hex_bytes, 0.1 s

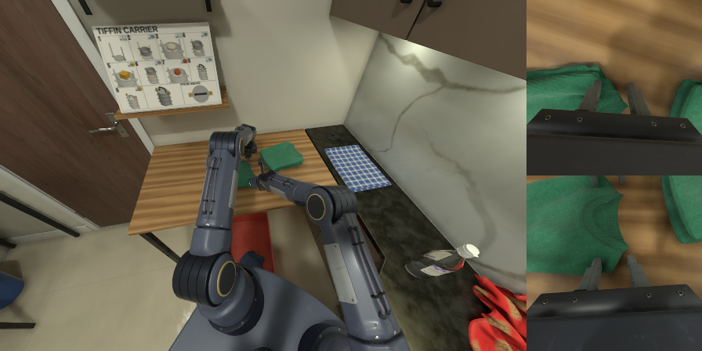R -39 701 576, -30 74 61, 92 6 38, 41. L -105 700 735, -14 97 21, 92 5 39, 40. Base. Head 29 49. Camera 719, 0 75 66, 100 0 0

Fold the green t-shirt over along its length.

8007FC803800800800A8D800800800800800800A8B800800800800800
